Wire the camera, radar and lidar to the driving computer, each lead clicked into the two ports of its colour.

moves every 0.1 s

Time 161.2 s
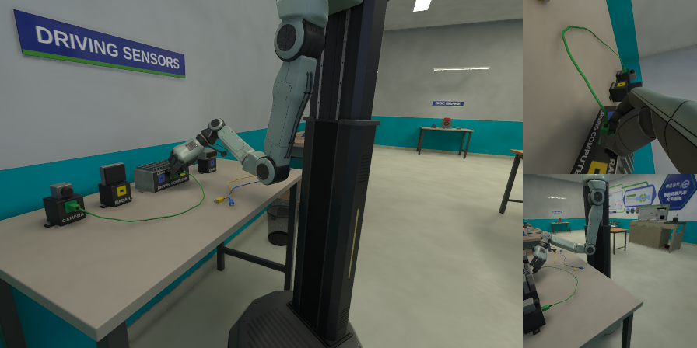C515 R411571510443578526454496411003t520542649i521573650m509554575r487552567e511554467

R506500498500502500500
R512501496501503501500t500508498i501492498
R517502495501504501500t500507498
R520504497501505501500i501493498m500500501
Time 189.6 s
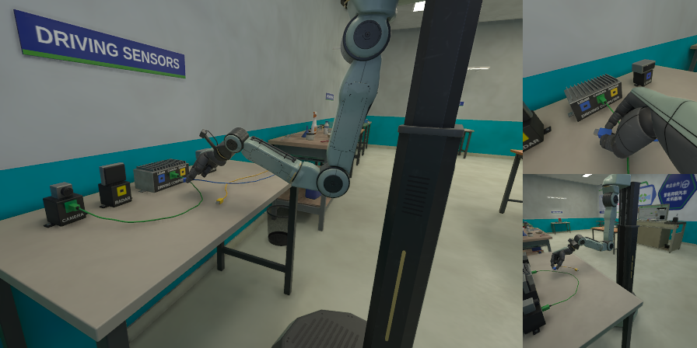C515 R432569484436575487481501598003t520540648i521570650m509554575r487552568e557555445

R482503505501519501500
R482503505500519500500t504520493i504480492
R482503505500519500500t504521492i504478491
R482504504500520500500t504523492
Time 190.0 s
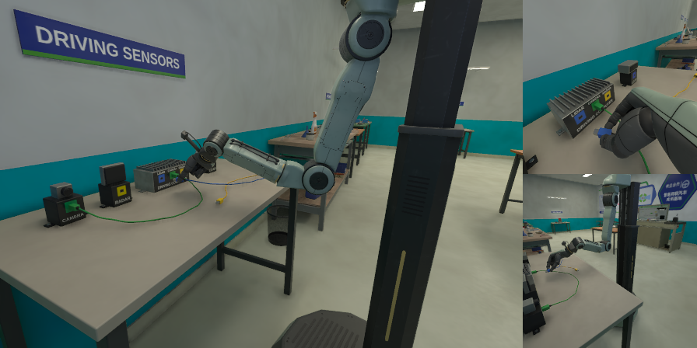C515 R424570488434575507510500600003t521540648i522570650m509554575r487552568e544553445

R482504504500519500500t504520493i503480492r500500499
R482503504500517500500t504521492i504478491
R484502504500516500500t504523492i504477491
R487501504500514500500t503520493i503480492
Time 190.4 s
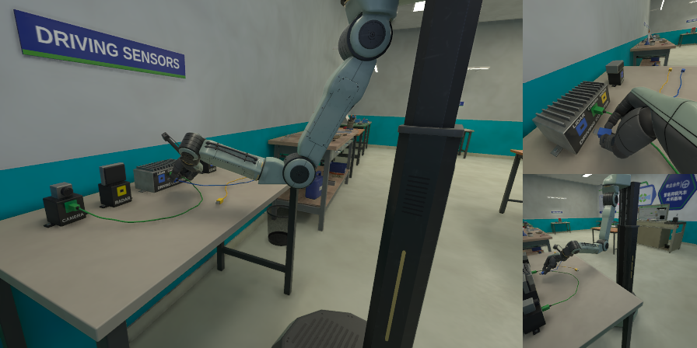C515 R416571491438574525536500593003t521541648i522570650m509554575r487552567e528548444

R490501503500510500500t503517495i502482493
R493501502500507500500t503509497i501489496
R495501502500504500500i501490497
hold
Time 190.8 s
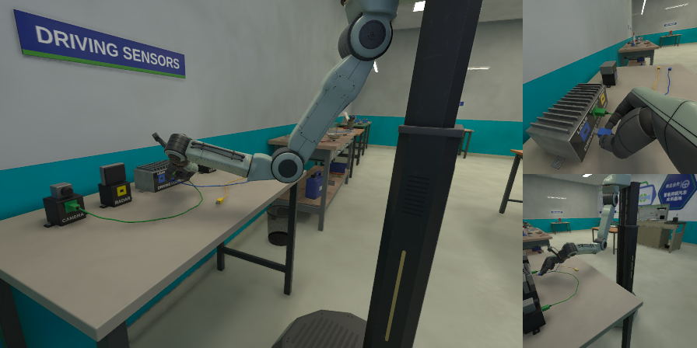C515 R413572493441574532547500588004t522539648i521570650m509554575r487552567e520544444

R499500501t501510498i501491497
R500500500
hold
hold
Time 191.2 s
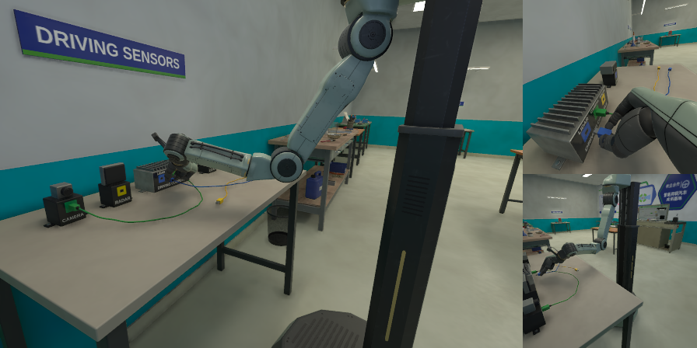C515 R413572493441574532547500588004t522540649i521571650m509554575r487552567e520544444

hold
R497500501500498499500
R494500503500496498500
R492500503499495498500
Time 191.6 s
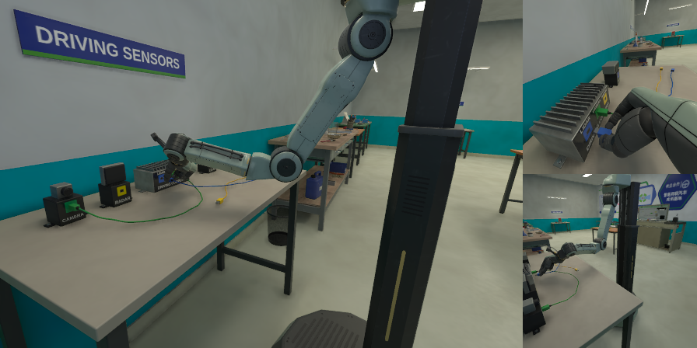C515 R411572493441575530544499590004t522540649i521571650m509554575r487552567e520543444

R492500503499495499500
R494500503
R496500502
R496499501500500500500
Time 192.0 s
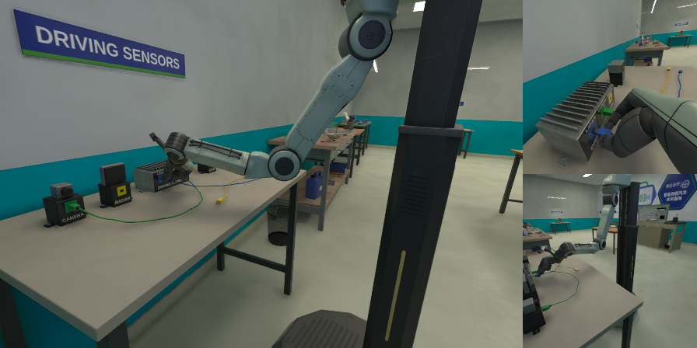C515 R409572494441576527540499591004t522540649i521571650m509554575r487552567e518543445

R495499502
R494500502
R494500501
R495500501t501512496i502487495
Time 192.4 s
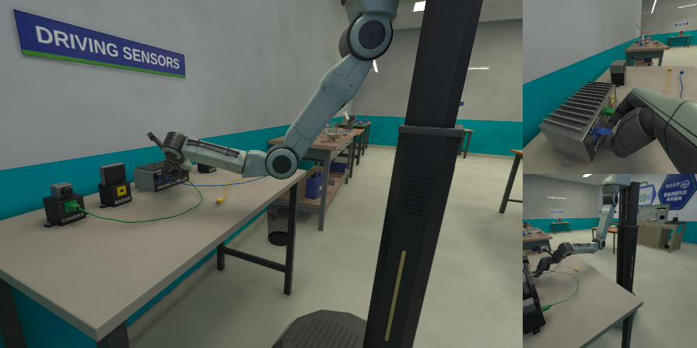C515 R407572495441576527541499591004t521540649i521571650m509554575r487552567e516541445

Rt502514495i503484494
Rt502517494i503482493
Rt503519494i504480493
Rt504524491i505475489r500500501
